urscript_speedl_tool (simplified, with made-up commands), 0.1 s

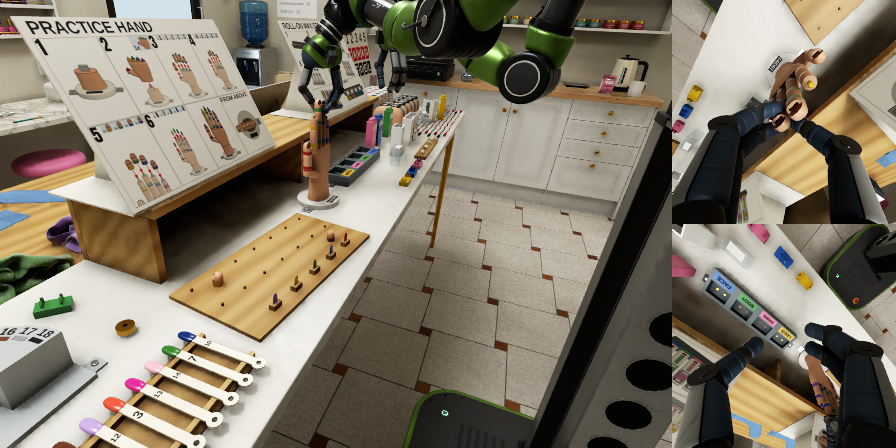R 149 161 1142, 1 100 0, 42 -1 -91, 45, tips 0 -31 146, 12 31 147, -12 31 147. L -28 191 964, 1 100 1, -97 1 -23, 3, tips 0 12 144, 12 -10 145, -12 -7 144. Base. Camera 433, 2 46 89, 100 -4 0

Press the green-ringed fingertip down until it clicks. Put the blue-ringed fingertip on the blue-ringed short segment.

right: speedl(in_tool([0.000, 0.000, 0.000, 0.00, 0.00, 0.00]), a=5)
right: rq_move(164)
right: set_thumb([0.000, 0.000, 0.000])
right: set_index([0.000, 0.000, 0.000])
right: set_middle([0.000, 0.000, 0.000])
left: speedl(in_tool([-0.004, 0.005, -0.018, 0.00, 0.00, 0.00]), a=5)
left: rq_move(255)
left: set_thumb([0.000, 0.075, 0.030])
left: set_index([0.000, -0.061, 0.028])
left: set_middle([0.000, -0.043, 0.020])
set_base([0.000, 0.000, 0.00])
